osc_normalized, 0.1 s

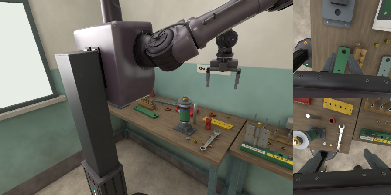R 436 -273 318, 0 0 -100, 26 -97 0, 110. L 424 423 148, 0 1 -100, 100 5 0, 33. Base. Camera -301 -509 561, 64 67 -37, 70 -71 -8

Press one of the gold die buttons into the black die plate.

[0.001, -0.002, -0.001, 0.000, 0.000, 0.000, -1.00, 0.011, -0.144, 0.039, 0.001, 0.000, 0.010, 0.40, 0.000, 0.000, 0.000]
